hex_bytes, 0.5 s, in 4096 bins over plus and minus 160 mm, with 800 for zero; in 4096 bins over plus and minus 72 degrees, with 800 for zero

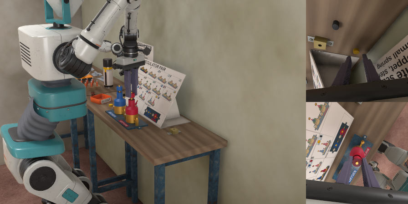R -95 490 1572, 0 100 0, -66 0 -75, 27. L -63 589 1940, 51 81 -30, 52 -1 86, 33. Base. Camera 629, 0 32 95, 100 0 0

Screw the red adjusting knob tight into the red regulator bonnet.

8028018047FF7FE83CB46800800800800800800BDF800800800
